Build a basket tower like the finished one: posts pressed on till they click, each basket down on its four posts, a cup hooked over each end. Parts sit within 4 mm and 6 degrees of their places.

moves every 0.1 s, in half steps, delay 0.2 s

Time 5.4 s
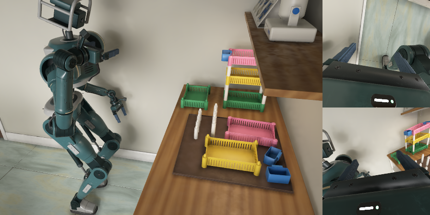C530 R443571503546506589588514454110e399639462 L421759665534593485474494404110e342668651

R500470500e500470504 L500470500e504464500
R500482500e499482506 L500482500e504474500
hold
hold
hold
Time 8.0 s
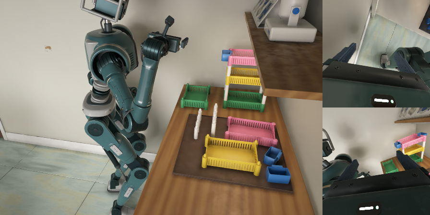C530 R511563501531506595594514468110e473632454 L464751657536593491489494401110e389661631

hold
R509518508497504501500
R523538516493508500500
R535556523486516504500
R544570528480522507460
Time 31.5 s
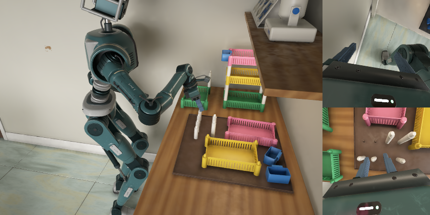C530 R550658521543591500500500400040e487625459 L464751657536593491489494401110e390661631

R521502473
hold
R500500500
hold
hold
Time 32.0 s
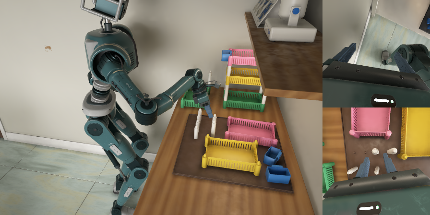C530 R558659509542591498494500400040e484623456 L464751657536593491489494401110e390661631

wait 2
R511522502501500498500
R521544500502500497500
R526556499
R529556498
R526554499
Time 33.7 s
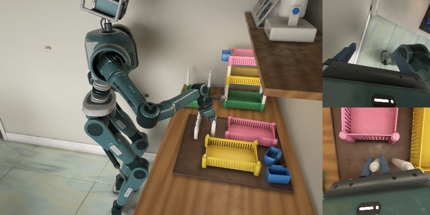C530 R567676509544590498494501400018e486630461 L464751657536593491489494401110e390661631

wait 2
R501478503
R499456513500498500500
R495456548500488500500
R494464582500478500500
R492470597499472502500
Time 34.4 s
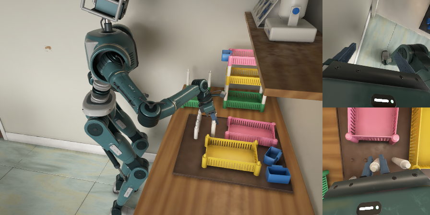C530 R566670512544590499496501400018e487629461 L464751657536593491489494401110e390661631

R492470602499470502500
R491472603500470500500
R492474602500470500500
R490478601502470501500
R491480603502470501500
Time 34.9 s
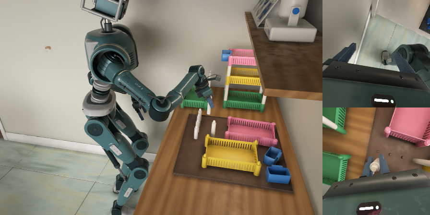C530 R564661539542590510523500403018e497629472 L464751657536593491489494401110e390661631

R490486601500472500500
R490492593500474500500
R494496575500482500500
R496500551500492500500
R498500527
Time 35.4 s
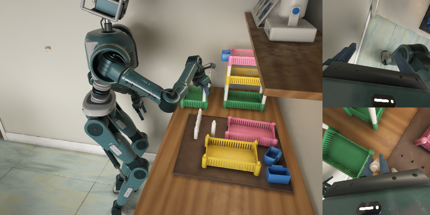C530 R561657566538590520548500412018e507629488 L464751657536593491489494401110e390661631

hold
hold
hold
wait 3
R515504506
R529508514
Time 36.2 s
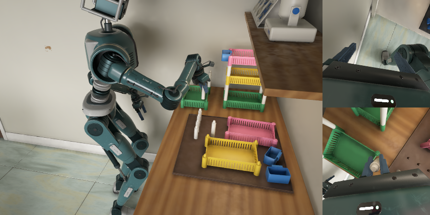C530 R561657571537590521549500413018e509629494 L464751657536593491489494401110e390661631

R529514514503500499500
R519518511
R509522505
R502524501
R498526499
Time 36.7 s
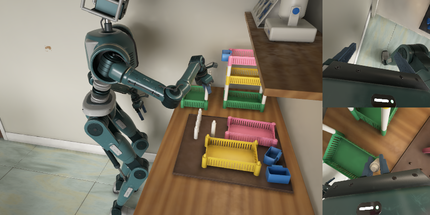C530 R566660574538590522549501413018e510629497 L464751657536593491489494401110e390661631

R499526497
R498528499
R497536498
R497538498
hold
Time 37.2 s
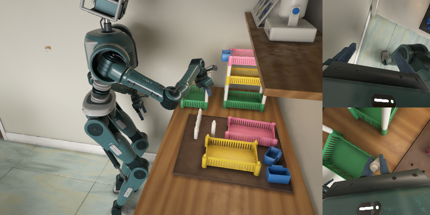C530 R567664574538590522549500413018e510631497 L464751657536593491489494401110e390660631

R498532499
R498522499
R498514499
R500508500
R500506500
hold
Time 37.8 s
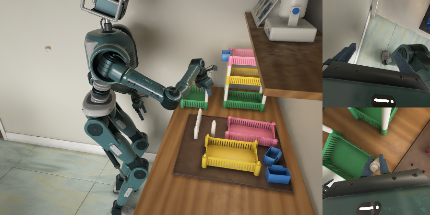C530 R567664574538590522549500413018e510631497 L464751657536593491489494401110e390661631

hold
R500500500500500500500
hold
hold
hold
R500500500500500500522
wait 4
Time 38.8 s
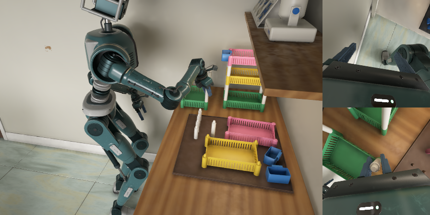C530 R567664574538590522549500413029e510631497 L464751657536593491489494401110e389661631

hold
R497494498
R488476493
R474462480500502500500
R452462459499508502500
R438472439499512502500
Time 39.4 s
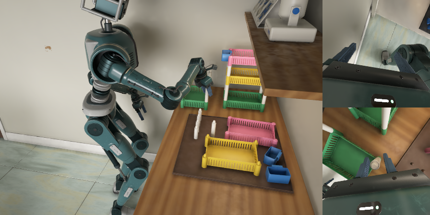C530 R565661573538590522549500413040e510630496 L464751657536593491489494401110e390661631

R436484423499518502500
R439492414499522502500
R446494406499522502500
R457494399499522502500
R471498395498522503500
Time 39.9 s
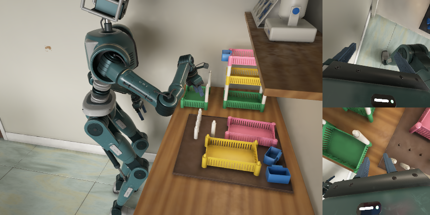C530 R550655556540590517537500407040e503629480 L464751657536593491489494401110e390661631

R483502393498522503500
R495504393499522502500
R508504391499522502500
R522508395499522502500
R533512399499522502500
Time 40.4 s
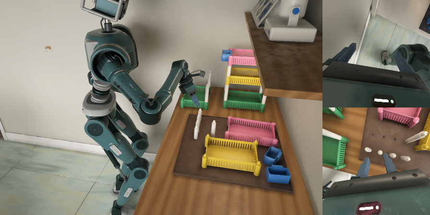C530 R543654527541591507517500401040e486625459 L464751657536593491489494401110e390661631

R541516406499520502500
R543516418499518502500
R535514439
R525510461
R512504484
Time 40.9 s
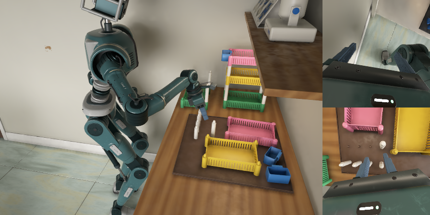C530 R552657500540592499497500400040e476619450 L464751657536593491489494401110e390661631

hold
hold
R500500500500502500500
hold
hold
hold
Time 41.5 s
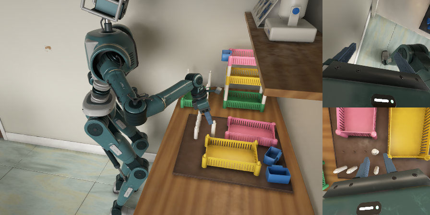C530 R556659495540592498496500400040e475619449 L464751657536593491489494401110e390661631

R510522503499500497500
R520544505500500496500
R527556502502500497500
R526558499
R523552500
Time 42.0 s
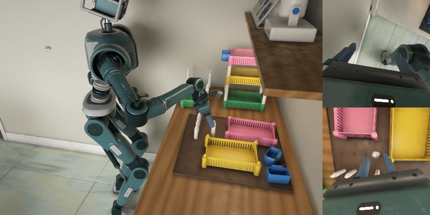C530 R559665496542591499496500400040e476621450 L464751657536593491489494401110e390661631

R519542499
R509526501
R503508499
hold
R500498500500500500460
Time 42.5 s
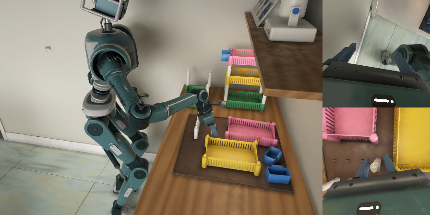C530 R563676496542591499496501400040e478627454 L464751657536593491489494401110e390661631

hold
hold
hold
hold
hold
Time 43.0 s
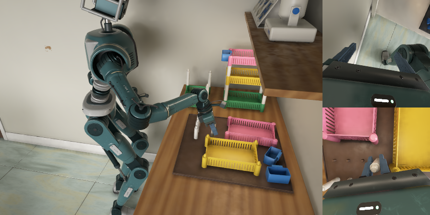C530 R563676496542591499496501400018e478627454 L464751657536593491489494401110e390661631

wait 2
R501478503
R500454512500498500500
R498442540500488500500
R493442568500480500500
R490444582499476502500
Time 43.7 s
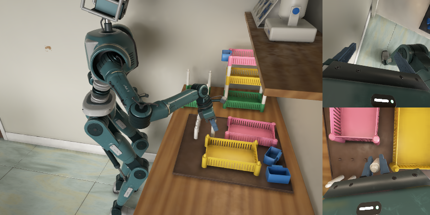C530 R563669498542591499497501400018e479625454 L464751657536593491489494401110e390661631

R486448589499472502500
R479456592502470501500
R476462593502472501500
R471468594500472500500
R468474595500472500500
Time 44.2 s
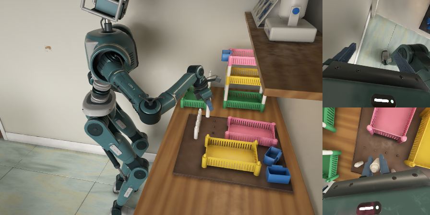C530 R559655521541591510523500403018e488625460 L464751657536593491489494401110e390661631

R463482596500472500500
R458490596499472502500
R453498593499472502500
R450504591502472501500
R447510587502472501500
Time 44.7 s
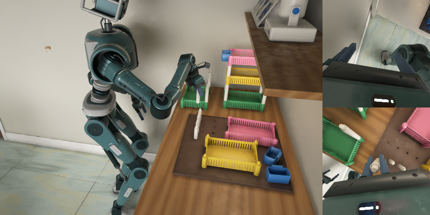C530 R549650548536591519548500412018e499626472 L464751657536593491489494401110e390661631

R444516585500472500500
R442524580500474500500
R444528572502476501500
R456524553502486501500
R468518535500494500500
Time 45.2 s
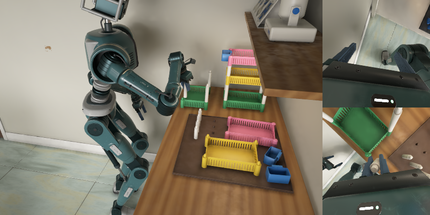C530 R532655573529591529571500429018e505632487 L464751657536593491489494401110e390661631

R483508518
hold
R500500500
hold
hold
hold
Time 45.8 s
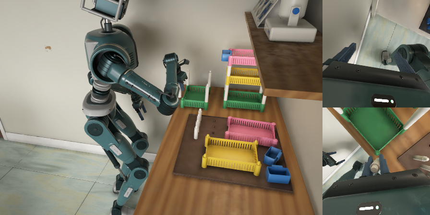C530 R527657578528591530572500431018e506634491 L464751657536593491489494401110e390661631

hold
R514504512
R524510526501500498500
R522516522
R514518515503500499500
R508522507
R502526501
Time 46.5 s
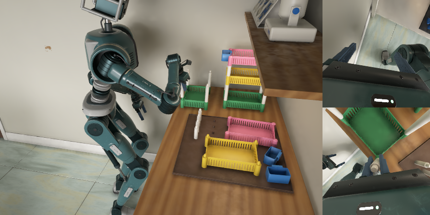C530 R531660582529591530572500431018e507634494 L464751657536593491489494401110e390661631

R498528499
R498526499
R499530497
R499538497
R499540497
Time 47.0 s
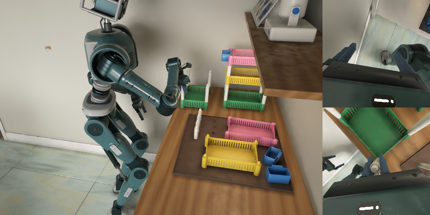C530 R532664583530590532572500431018e505637494 L464751657536593491489494401110e390660631

hold
R499532497
R499522497
R500514500
R500508500
R500506500
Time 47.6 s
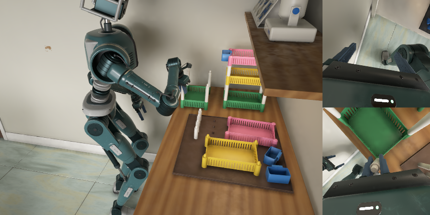C530 R532664583530590531573500431018e505637494 L464752657536593491489494401110e390661631

hold
hold
R500500500
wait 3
R500500500500500500522
hold
hold
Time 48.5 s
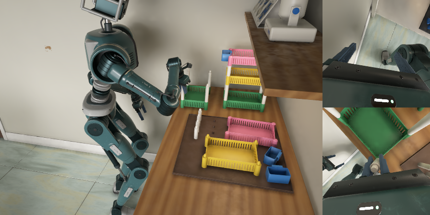C530 R532664583529591531572500431018e506637494 L464751657536593491489494401110e389661631

hold
hold
hold
R498494496
R490474490
R483460474500502500500
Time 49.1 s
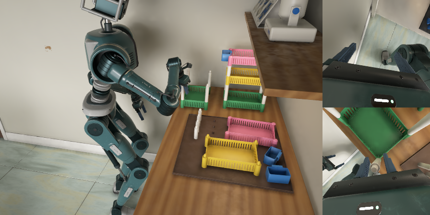C530 R532664583529591531572500431040e506636494 L464751657536593491489494401110e390661631

R474458446500508500500
R474468418500516500500
R484480400499522502500
R497490394499526502490
R508494391498526499500
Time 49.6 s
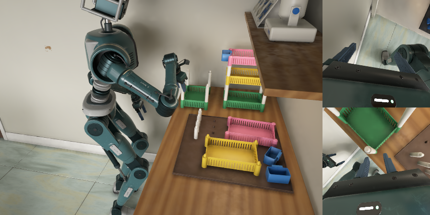C530 R527655571531590529568500427040e503633485 L464751657536593491489494401110e390661631

R513498390498526499500
R519500391499526502500
R523502393499526502500
R526502392500528500500
R524504394500528500500
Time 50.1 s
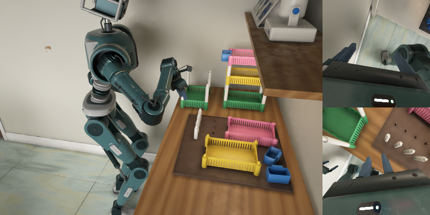C530 R529653541537591520548500412030e488627461 L464751657536593491489494401110e390661631

R524506394498526499500
R527508393498526499500
R527508393498526499500
R526510395500526500500
R526512395500526500500
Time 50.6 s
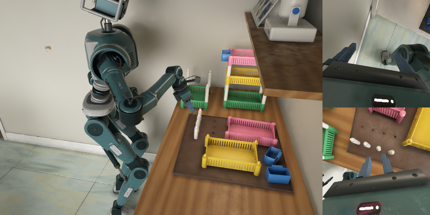C530 R536655511541591510524500403030e469616446 L464751657536593491489494401110e390661631

R526514395500526500500
R526516395498526499500
R524518394498526499500
R522520395500526500500
R521522396500526500500
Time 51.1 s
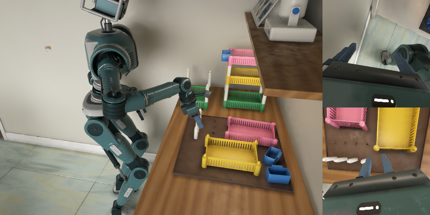C530 R544658482542591500499500400030e458606441 L464751657536593491489494401110e390661631

R517524399498524499500
R513524410498518499500
R511518430
R506512455500504500500
R502506480
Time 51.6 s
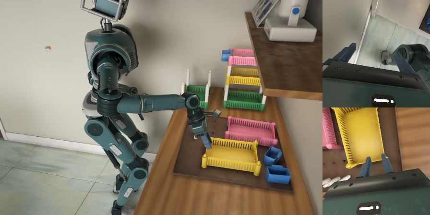C530 R549665454541591490477500403030e454603440 L464751657536593491489494401110e390661631

R500502496
hold
hold
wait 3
R511514502500498500500
R520528502
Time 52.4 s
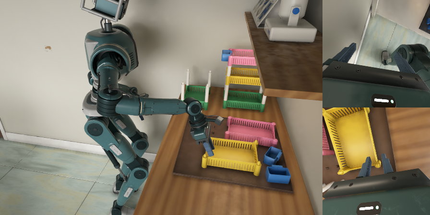C530 R550666448541591490475500403030e454603440 L464751657536593491489494401110e390661631

R525540501501498498500
R524544498
R523546497
R523544497
R519538495
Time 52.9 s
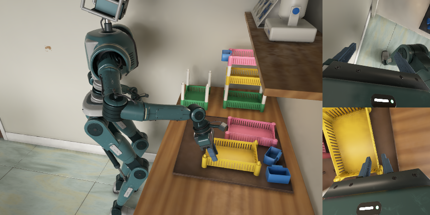C530 R555674448542590491477501403030e459610441 L464751657536593491489494401110e390661631

R514530496
R507516500
hold
hold
R500500500500500500470
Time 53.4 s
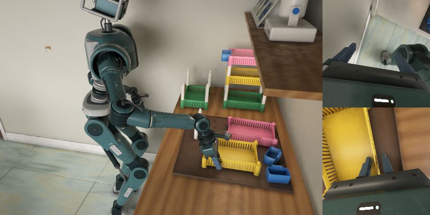C530 R559683447542590491477501403030e463617444 L464751657536593491489494401110e390661631

hold
hold
hold
hold
hold
hold
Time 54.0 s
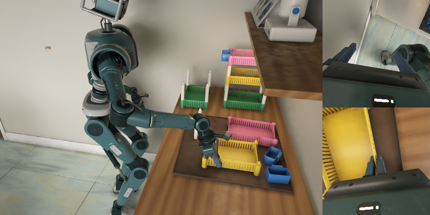C530 R559683447542590491477501403003e463617444 L464751657536593491489494401110e390661631

hold
R500478500
R496452502498498499500
R491426511501490498500
R484412523501480498500
R483408541500472500500
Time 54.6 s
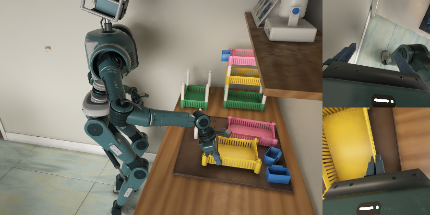C530 R559679447542590490477500403003e462615443 L464751657536593491489494401110e390661631

R483416557502468501500
R486428573503468499500
R488436581501468498500
R490446589500466500500
R493454595502466501500
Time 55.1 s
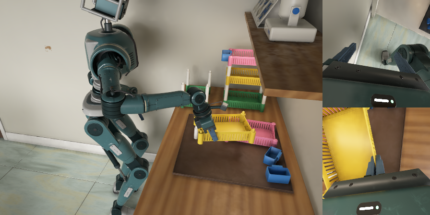C530 R554656460543590501503500400003e457606441 L464751657536593491489494401110e390661631

R495460596502468501500e533514510
R496464599502468501500
R496470602503468499500
R496476602503468499500
R498478603502466501500
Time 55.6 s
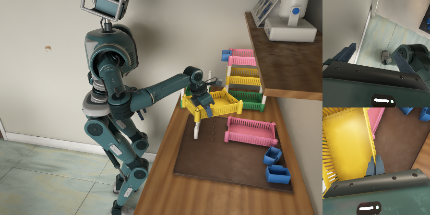C530 R552643486540591514534499406003e465609443 L464751657536593491489494401110e390660631

R500482604500466500500
R501486602501468498500
R501488602503468499500
R503488603502468501500
R504492604502468501500
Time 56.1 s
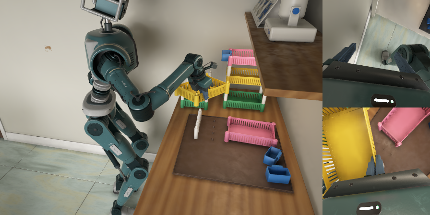C530 R551638515534591525562499421003e482616452 L464751657536593491489494401110e390660631

R504494604503468499500
R504496604503468499500
R505498602502468501500
R507500603502468501500
R508504602503468499500
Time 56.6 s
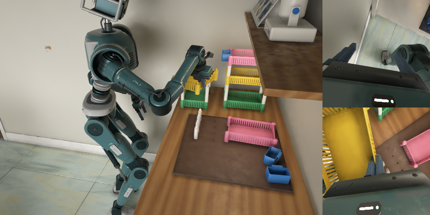C530 R552636546523591535585499447003e503620473 L464751657536593491489494401110e390660631

R509506600503468499500
R513506598500472500500
R514508591500480500500
R512508572503488499500
R510506547
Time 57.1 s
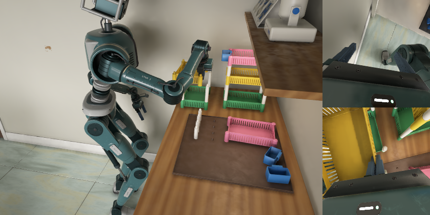C530 R555637572512591539596499472003e512619491 L464751657536593491489494401110e390660631

R506502522
hold
R500500500
hold
hold
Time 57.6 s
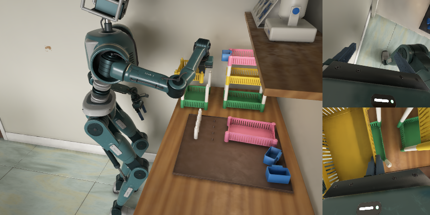C530 R557639583511591541597499477003e515618501 L464751657536593491489494401110e390660631

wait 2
R515502506
R531504514501502503500
R539506516
R539506516
R530510513
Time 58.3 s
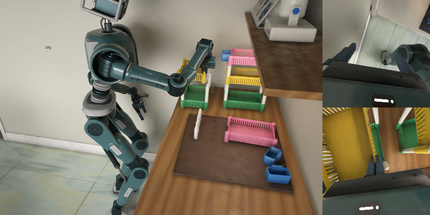C530 R561640585510591540597500476003e516617504 L464751657536593491489494401110e390660631

R517514507
R508518502
R502518501
R500518500502500501500
R498518499
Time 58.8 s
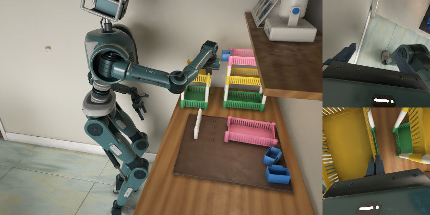C530 R567644587510591541597500476003e517617509 L464751657536593491489494401110e390660631

hold
hold
R500504500
hold
hold
R500500500
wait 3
R500500500500500500527
hold
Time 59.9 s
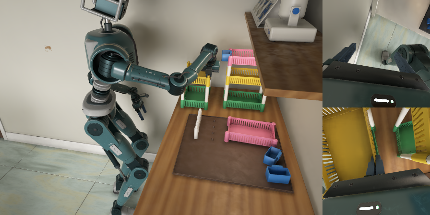C530 R567646587510591541597500476003e516618508 L464751657536593491489494401110e390661631

hold
hold
hold
hold
R499494497
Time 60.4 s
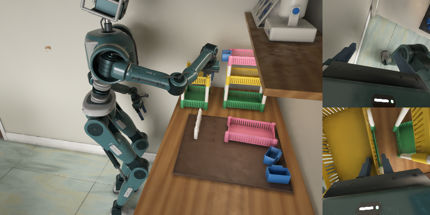C530 R567646587510591541597500476030e516618508 L464751657536593491489494401110e390660631

R497478489
R497454482500502500500
R496430479500508500500
R493422473503514499510
R482436455504522498500
R472466437504528498500
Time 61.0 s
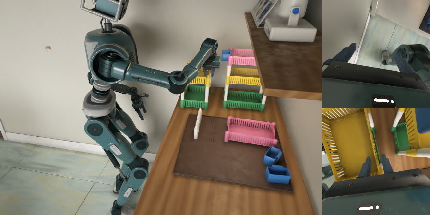C530 R566637584511590541596500473030e517614506 L464751657536593491489494401110e390660631

R468506428505528499500
R468540428505528499500
R468556431505528496500
R469562434505528496500
R471566435504528498500
